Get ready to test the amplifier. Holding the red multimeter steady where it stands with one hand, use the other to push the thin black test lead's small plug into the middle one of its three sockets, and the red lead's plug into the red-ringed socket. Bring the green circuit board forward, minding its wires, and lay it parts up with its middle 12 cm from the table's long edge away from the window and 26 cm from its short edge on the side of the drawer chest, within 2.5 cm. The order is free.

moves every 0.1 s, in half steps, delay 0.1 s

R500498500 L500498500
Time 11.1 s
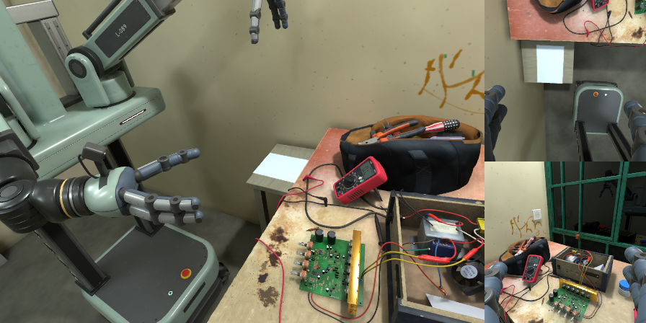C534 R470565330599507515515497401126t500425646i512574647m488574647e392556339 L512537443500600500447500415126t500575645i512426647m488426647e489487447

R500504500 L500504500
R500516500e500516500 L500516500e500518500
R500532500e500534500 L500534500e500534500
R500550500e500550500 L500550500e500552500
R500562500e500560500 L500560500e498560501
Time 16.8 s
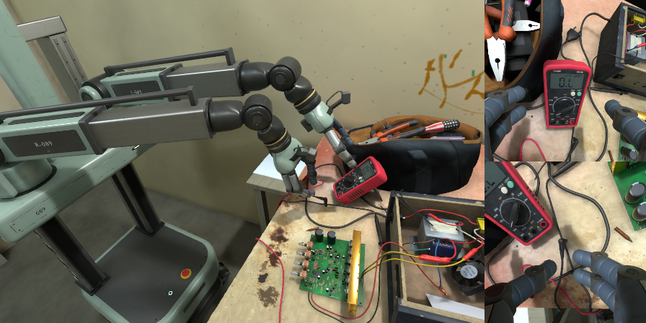C534 R524621382542591500443526422017t500482645i512516646m488516646e473566384 L548604389554582479483486403088t500553645i512448647m488448647e493556413

hold
L498496501
R497496499
L498494501
hold
R500496500
L499498498
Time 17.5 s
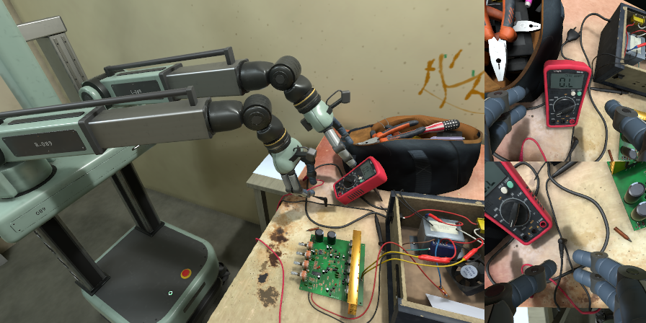C534 R523621382542591500443527422017t500482645i512516646m488516646e472565384 L548604390554582479483486403088t500553645i512448647m488448647e493556413

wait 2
R502504499503500501500 L503504498
R506510499504500500500 L511510496
R513520499506500499500 L524524493500502500500
R520528498510500497500 L535536489500504500500
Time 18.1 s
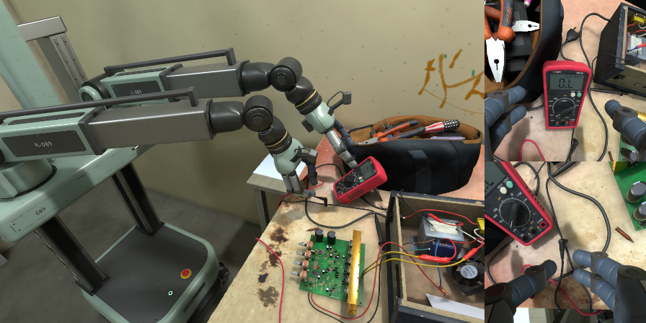C534 R524622382542591501443528423017t500482645i512516646m488516646e473566384 L549605389554582479483486403088t500553645i512448647m488448647e494556413

R523534501511500499500 L542546485
R525536500511500499500 L544550484500504500500
R523536501 L538548485
R519532501 L531542489
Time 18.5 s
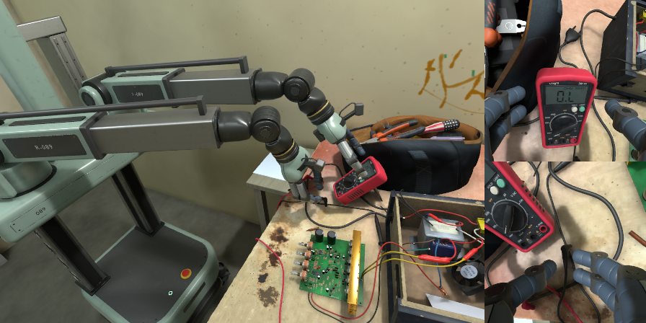C534 R528628382543590506443532424017t500482645i512516646m488516646e476571381 L556613387553582478481486403088t500553645i512448647m488448647e500562411

R513524502 L521530493
R507516501 L513520495
R504510500 L507510496
hold
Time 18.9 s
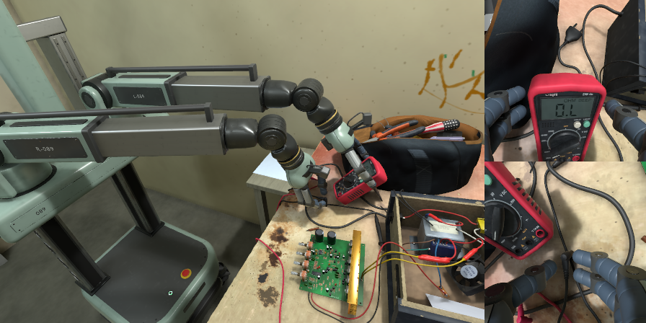C534 R530632382543590507443533424017t500482645i512516646m488516646e479575381 L560618386553582478480486403088t500553645i512448647m488448647e504567410

R500500500
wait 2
Rt500505500i500496500m500496500 Lt500494500i500505500m500505500
hold
Li500505500
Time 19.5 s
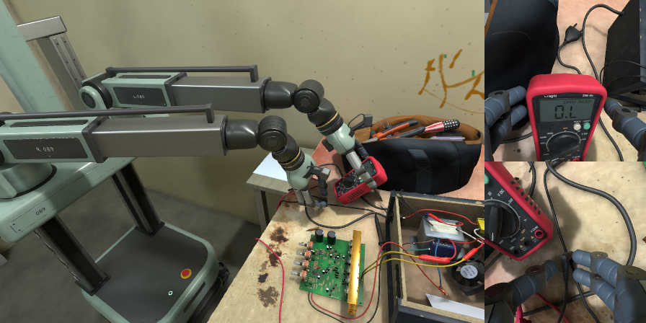C534 R530632382543590507443533424014t500484645i512515646m488515646e479576381 L560618385553582478480486403084t500551645i512450647m488450647e505568410

Rt500505500i500496500m500496500 Li500505500m500505500
Rt500505500i500496500m500496500 Li500505500m500505500
Ri500496500m500496500 Lt500504500i500500499m500505500
Rt500499500i500501500m500496500 Li500499500m500505500
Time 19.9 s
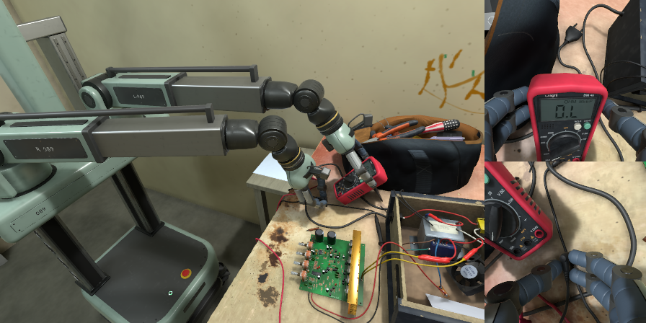C534 R531632382543590507443533424006t500489646i512511647m488511646e479576381 L560618385553582478480486403075t500548645i512455647m488455647e505568410

Rt500509496i500494498m500494498 Lm500505500
Rt500518490i500487494m500488494 Lt500498500i500501500m500501500
Rt500526485i500481490m500483491 Lt500487500i500509500m500508500
Rt500523487i500481491 Lt500476498i500517498m500515498
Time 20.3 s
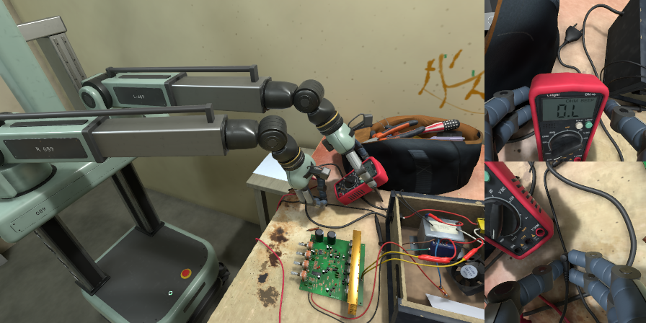C534 R531632382543590507443533424002t500491645i512511646m488509646e479575381 L560618385553582477480486403076t500550646i512455647m488458647e505568410

Rt500523487 Lt500470495i500523497m500522497
Rt500522488m500483492 Lt500471495
Rt500517492i500485494m500487494 Lt500471494i500523496m500522496
Rt500515493i500487495m500488495 Lm500523496
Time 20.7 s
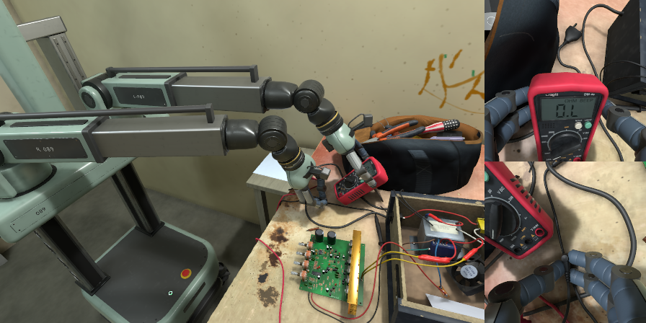C534 R531632382543590507443533424001t500492644i512511646m488509646e479576381 L560618385553582478480486403070t500545645i512457647m488459647e505568410

Lt500471495
Ri500486494
hold
hold
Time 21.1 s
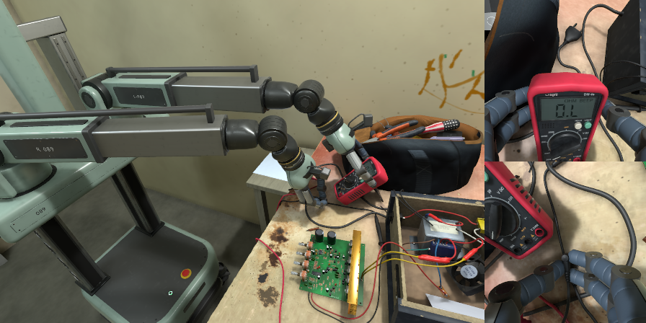C534 R531632382543590507443533424002t500492644i512511647m488509646e479576381 L560618385553582477480486403070t500545645i512457646m488459647e505568410

hold
R500494500499498498500
R500490500498494497500
R498484501495488491500
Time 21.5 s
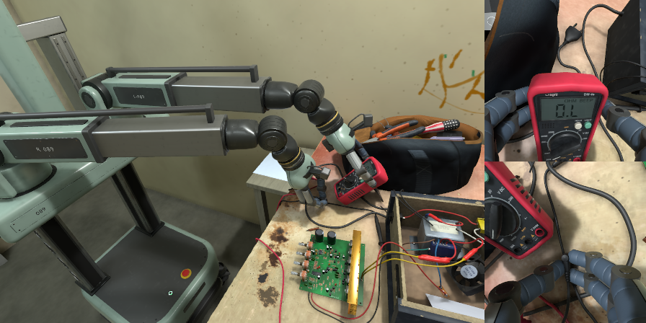C534 R531632382544590507444533424002t500492644i512511647m488509646e479576381 L560618385553582477480486403070t500545645i512457646m488459647e505568410

R497478499493484488500
R498476501490478483500
R499474503488472479500
R500480504486466476500
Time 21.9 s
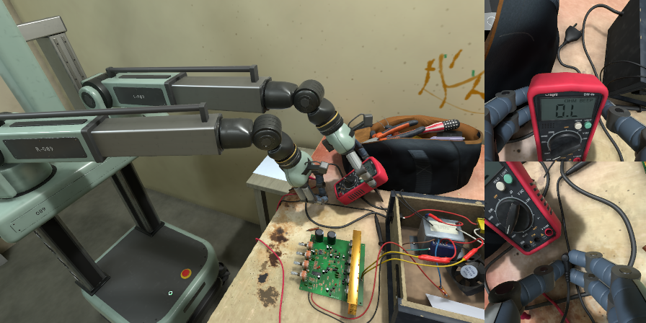C534 R531629383549587508454533418002t500492644i512511647m488509646e476574381 L560618385553582477480486403070t500545645i512457646m488459647e505568410

R500484504485462474500
R500488504484462472500
R500490504484462472500
R500490504484462472500
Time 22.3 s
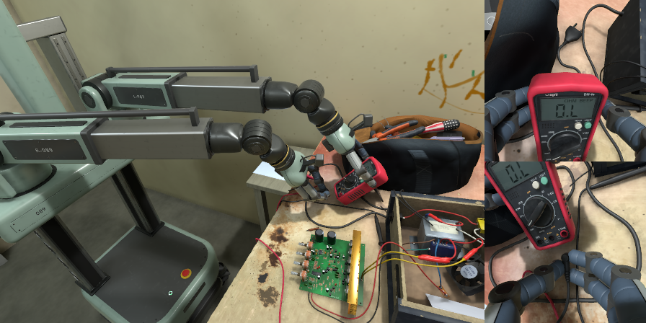C534 R531626383559580512477531408002t500492644i512511647m488509646e471575379 L560618385553582477480486403070t500545645i512457646m488459647e505568410

R502490503484462472500
R504492502484462472500
R504494502484462472500
R506498506484462472500
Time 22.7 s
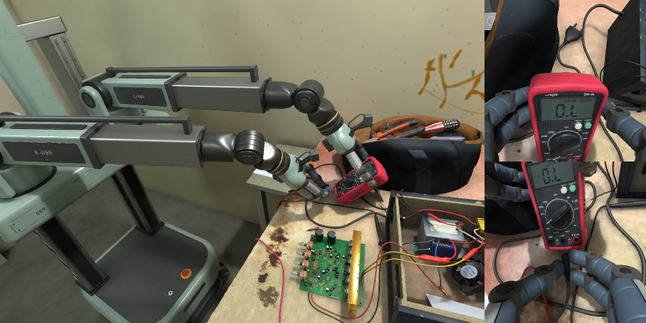C534 R532625384568571519502524403002t500492644i512511647m488509646e466578377 L560618385553582477480486403070t500545645i512457646m488459647e505568410

R508500507485464474500
R511504507487468477500
R513508506490474483500
R512510505493482488500
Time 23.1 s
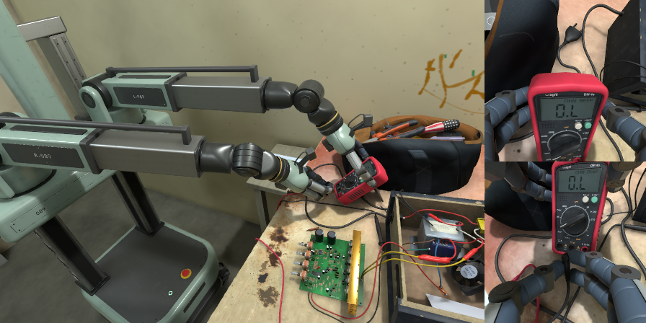C534 R533625386573563528524514404002t500492644i512511647m488509646e465583374 L560618385553582477480486403070t500545645i512457646m488459647e505568410

R509506504495488491500
hold
R501500502
hold
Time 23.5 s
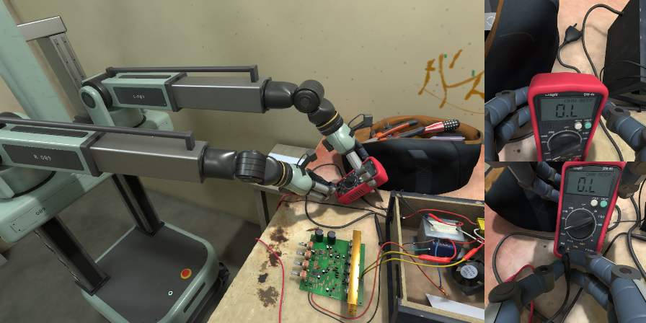C534 R535627386573560531531510406002t500492644i512511647m488509646e466586372 L560618385553582477480486403070t500545645i512457646m488459647e505568410

hold
hold
hold
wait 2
R500500500495504496500
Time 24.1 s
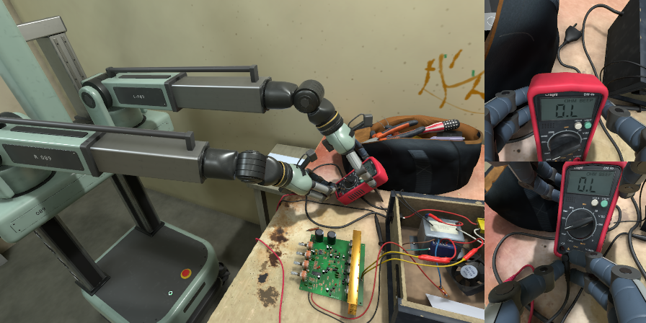C534 R535627386573560531531510406002t500492644i512511647m488509646e466586372 L560618385553582477480486403070t500545645i512457646m488459647e505568410

R501502502488508491500
R502504503483514487500
R502504503479516484500
R501504502479516484500
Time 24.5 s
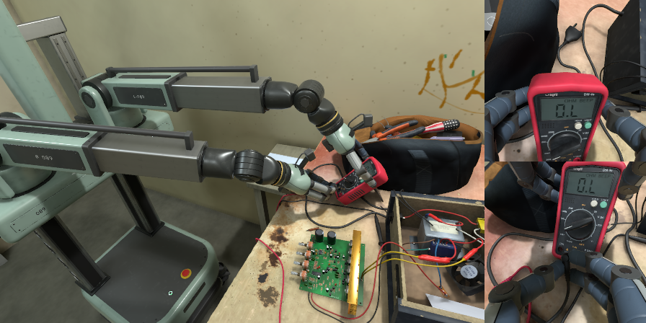C534 R535627386577559525528504404002t500492644i512511647m488509646e464587375 L560618385553582477480486403070t500545645i512457646m488459647e505568410

R502502503480516486500
R503504501487512489500
R505504502
R506506499
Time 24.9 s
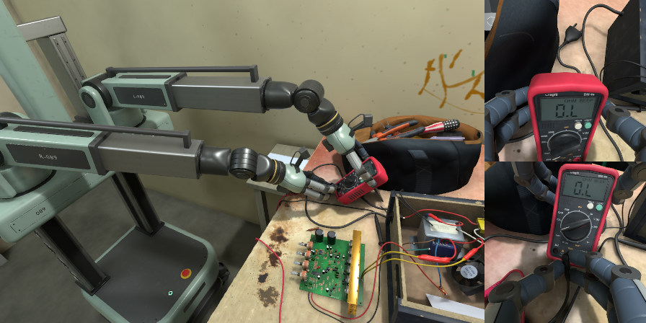C534 R536628386583554512520492402002t500492644i512511647m488509646e461590382 L560618385553582477480486403070t500545645i512457646m488459647e505568410

R506506499
R506506499
R506504499
R506506499
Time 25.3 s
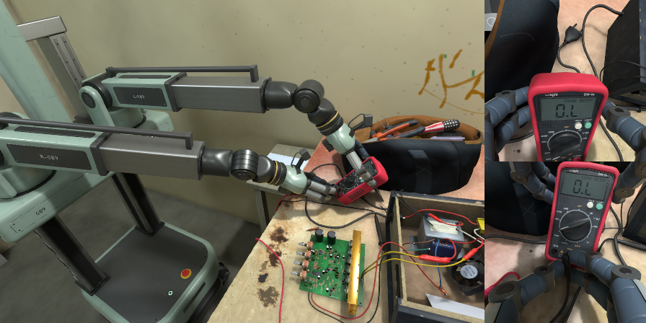C534 R537629386584553511518491402002t500492644i512511647m488509646e462592383 L560618385553582477480486403070t500545645i512457646m488459647e505568410

R506506499t500518491i500484493m500486493
R506506499t500520489i500482492m500484492
R507506501t500522487i500481491m500482491 L498498501
R507508501
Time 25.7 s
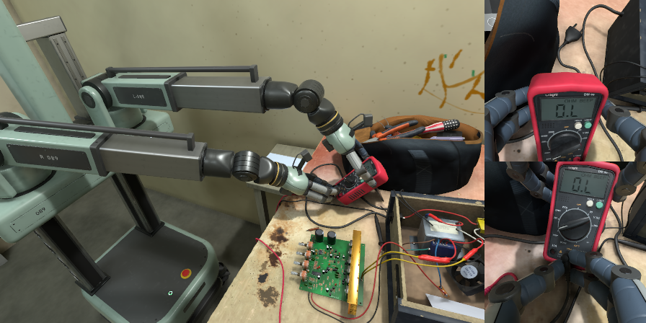C534 R538630386584553511518491402001t500492644i512511646m488509646e462592382 L560618385553582478480486403070t500545645i512457646m488459647e505568409

R509508500
R500498500i500481491m500483492 L500500500500500500500
hold
hold
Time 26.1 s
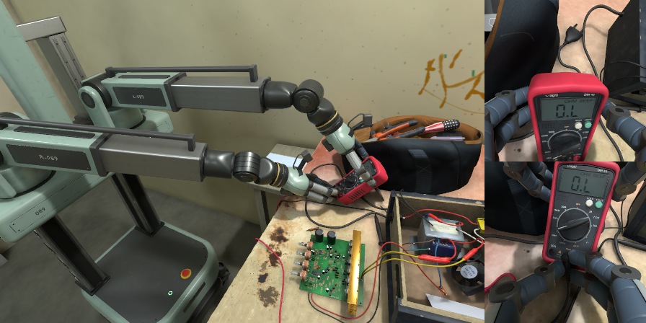C534 R538630386584553511518491402001t500492644i512511646m488509645e463593382 L560618385553582478481487403070t500545645i512457646m488459647e505568409

hold
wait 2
R501500502t500521488
Rt500514493i500487494m500489495 L500498500
R498498501t500501499i500497498m500499499
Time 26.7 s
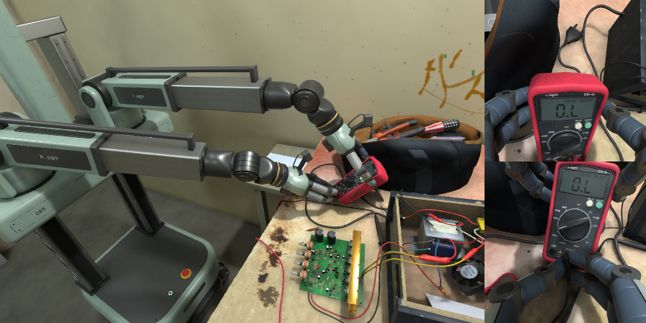C534 R538630386584554511518491402001t500492644i512511646m488509646e462592382 L560618385553582478481487403070t500545645i512457646m488459647e505568409

Rt500493501i500504500m500505501
Rt500492501i500504500m500506501
R500498500t500492501i500504500m500507501
Rt500496501m500507502
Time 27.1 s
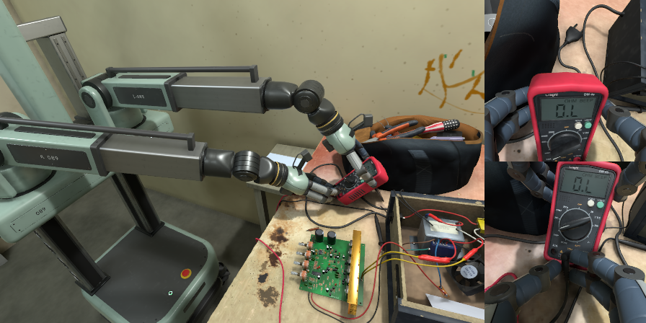C534 R538630386584554511518491402010t500486645i512514646m488511646e462592382 L560618385553582478481487403070t500545645i512457646m488459647e505568409

Rt500499500i500501500m500507501
Rt500501500
Rm500507502
R499496498
R495492498
R490486499
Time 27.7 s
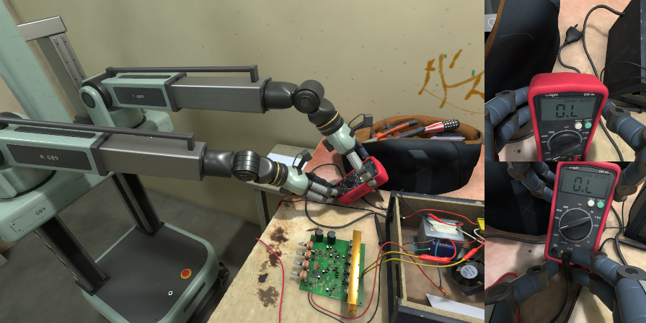C534 R538630386584554511518491402014t500484645i512516646m488515646e462592382 L560618385553582478481487403070t500545645i512457646m488459647e505568409

R492476493m500505502
R494470490m500500501
R502472483m500497499
R506480483m500496498
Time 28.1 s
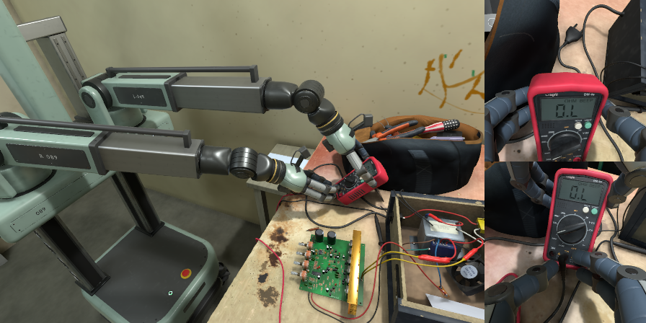C534 R537627385584554511518491402017t500484645i512516646m488519648e461590382 L560618385553582478481487403070t500545645i512457646m488459647e505568409

R511490487
R510500494
R510506497m500499500
R511510499
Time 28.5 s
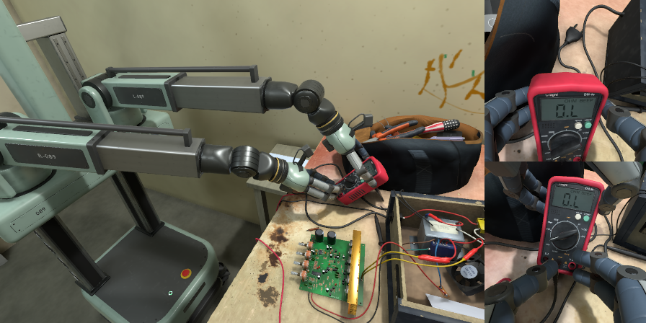C534 R538625383584554511519491402015t500483645i512516646m488516646e462588380 L560618385553582478481487403070t500545645i512457646m488459647e505568409

R512514498
R514514497
R515516494t500504499
R513514495
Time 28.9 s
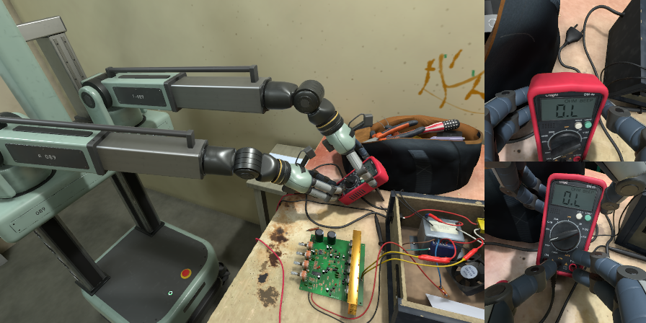C534 R539626383584553511519491402016t500483645i512516646m488515646e464589380 L560618385554582479481487403070t500545645i512457646m488459647e505568409

Rt500502500
Rt500501501
R506508499
hold
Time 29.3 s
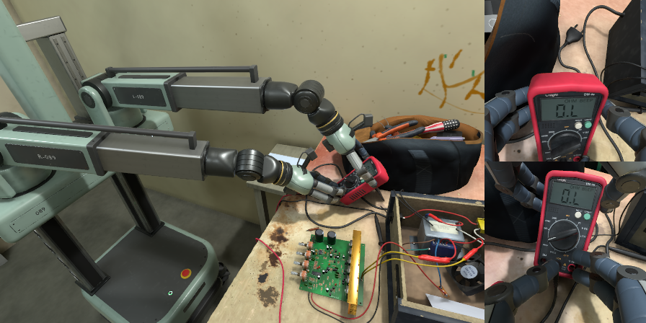C534 R540627383584553512519491402014t500485645i512516646m488515646e465590379 L560618385554582479481487403070t500545645i512457646m488459647e505568409

hold
R503502498t500500501
R499498498t500500502
R495492498t500499502
R491490500
hold
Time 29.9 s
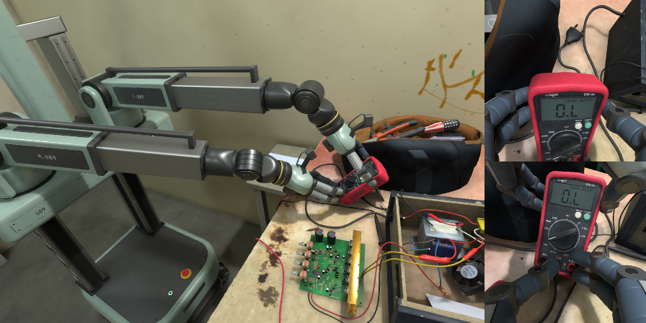C534 R540627383584554511519491402014t500485646i512516646m488515646e464589379 L560618385554582479481487403070t500545645i512457646m488459647e505568409

R494494501
Rt500500499
hold
hold
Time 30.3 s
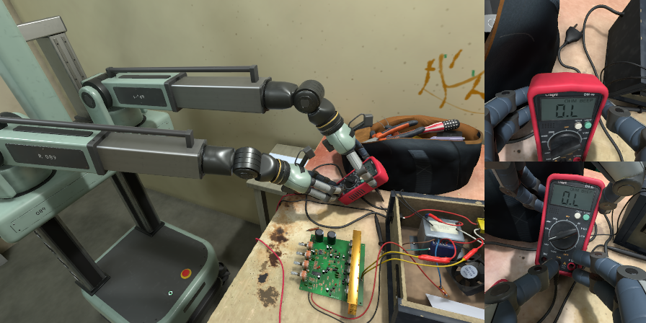C534 R539626383584554511518491402014t500484647i512516646m488515646e463589380 L560618385553582478481487403070t500545645i512457646m488459647e505568409

hold
R493494495t500498499i500501500m500502500 Lt500474496i500521497m500520497
R482490492t500498500 Lt500486499i500510499m500509499
R463482484 Lt500500501i500498500m500497500
R449474483495496498500 Lt500505500i500494500m500492500
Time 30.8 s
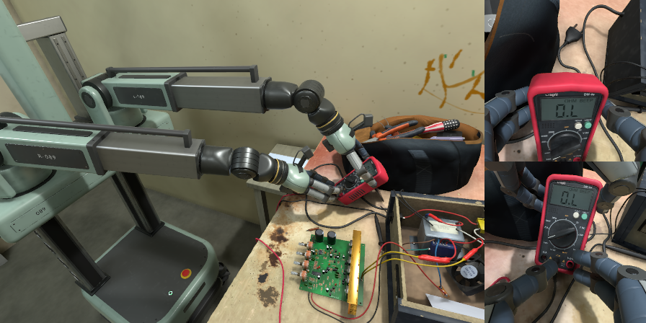C534 R537625382584554511518491402017t500483645i512516646m488516646e462588379 L560618385553582478481486403071t500545645i512457646m488458647e505568409

R447472488476486498500 Lt500505500i500494500m500492500
R455474498454472496500 L498496501t500504500i500494500
R462476510437460494500 L495490503t500502500i500494500m500498500
R466478517430454494500 L489482504
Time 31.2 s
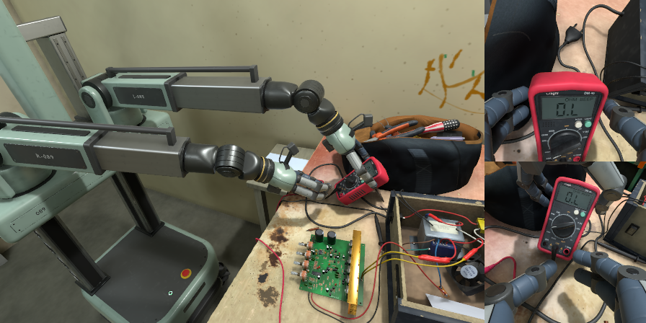C534 R529621381584554510527476407017t500482646i512516646m488517646e454585378 L560618385553582478481486403082t500551646i512453647m488451647e505568409

R466476521425452494500 L476464511t500499500i500495500
R464476522424452492500 L465450515502502499500t500492500i500504500m500506500
R464474522423452493500 L460448518512516500500t500487500i500511500m500512500
R464476522423452493500 L459458516522534502500
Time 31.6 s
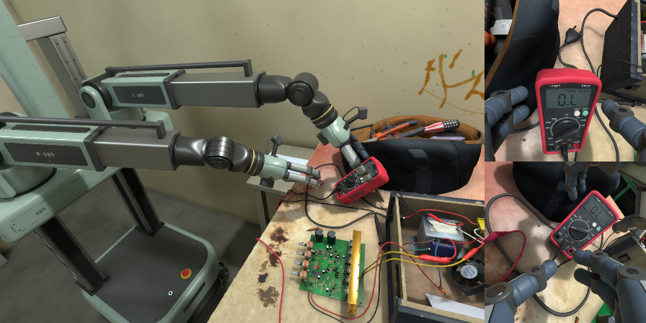C534 R524618384583555510547440435017t500482646i512516646m488517646e449581381 L556613387553582478480487403077t500547646i512452647m488453647e502564411

R467478523423450493500 L464474514533552502500i500511500m500512500
R467480523425450494500 L467488512542564501500t500490500i500512500m500512500
R467480523425450494500 L472498511547572501500t500489500i500512500m500512500
R465480524425450494500 L474502510548576503500t500488500i500513500m500512500
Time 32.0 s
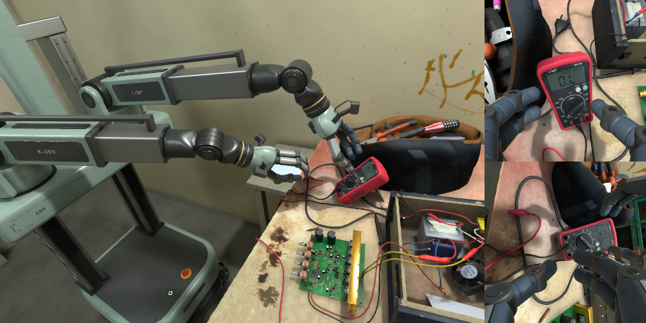C534 R518614388582556509557420481018t500482646i512516646m488517646e444578385 L550609390547586479453504412051t500535646i512466647m488467647e499558413

R465482524424450495500 L474506510543578503500t500488500i500513500m500512500
R465482524424450495500 L474510510541578504500t500487500i500513500m500513500
R465484524424450495500 L474512510540580505500t500497499i500503499m500503499
R464484522425450494500 L474514510538580506500t500489496i500509497m500509497
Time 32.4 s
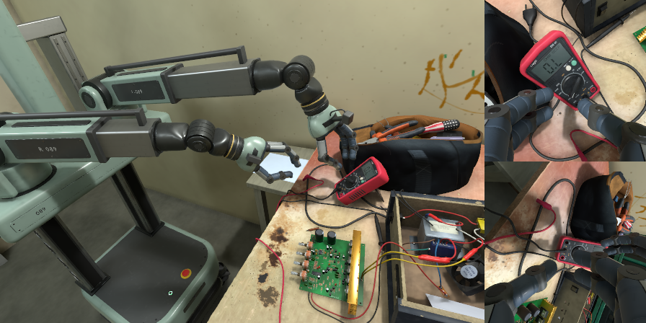C534 R513612392582557507552421533018t500482646i512516646m488517646e438575389 L546611391537591483420522444022t500521646i512481647m488481647e500556412

R466484521425448494500 L475514509536582507500t500497499i500503499m500503499
R467486523426448496500 L474516510533582509500t500488496i500510497m500510497
R467486523427450498500 L474518510530584508500t500483493i500514495m500514495
R469488522432454497500 L474520510528584509500t500501501i500500501m500500501
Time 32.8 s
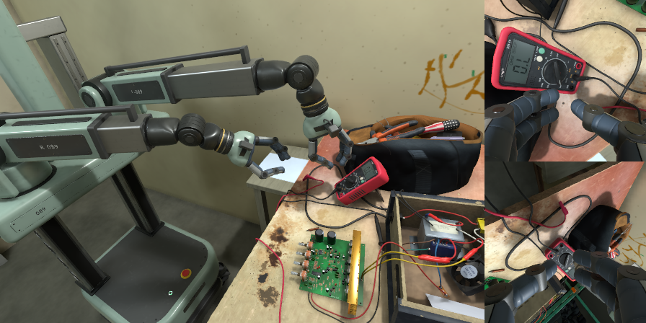C534 R507609396581558507534443575018t500482646i512516646m488517646e433573392 L541613393526596488404525490008t500513643i512487645m488487645e502556411

R471490519441460497500 L474522510527584510500t500496500i500504500m500503500
R477492516451466498500 L474524510525584511500t500510506i500493504m500492504
R484494512464474497500 L474524510523586512500i500495502
R490494506477484499500 L475526509520586514500
